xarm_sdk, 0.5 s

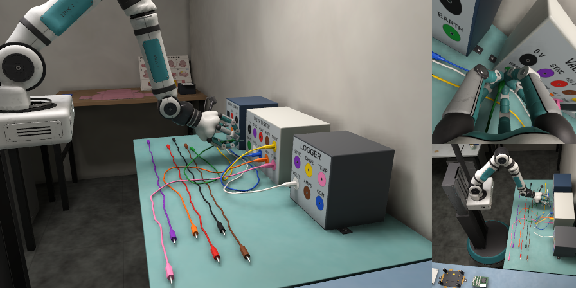R 665 16 72, 86 -9 -50, -25 -93 -27, 6, tips 0 -11 142, 9 -4 142, 6 7 141, -6 12 143, -12 -7 144. Base. Camera 217 -1003 393, 33 90 -29, 94 -35 -1
arm.set_servo_cartesian([665.3, 16.3, 71.7, -151.4, -55.6, -39.4])
arm.set_gripper_position(34)
arm.move_thumb(0.0, -10.9, 142.0)
arm.move_index(9.2, -3.5, 141.8)
arm.move_middle(5.8, 7.4, 141.4)
arm.move_ring(-5.9, 11.9, 143.4)
arm.move_little(-12.5, -6.8, 143.9)
base.move(0.0, 0.0, 0.0)

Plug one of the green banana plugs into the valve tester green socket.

arm.set_servo_cartesian([665.4, 14.1, 71.6, -151.5, -55.6, -39.4])
arm.set_gripper_position(3)
arm.move_thumb(1.0, -3.7, 137.2)
arm.move_index(-2.9, 1.5, 132.8)
arm.move_middle(-0.3, -1.7, 134.4)
arm.move_ring(-2.7, -6.1, 133.2)
arm.move_little(3.6, 5.2, 130.9)
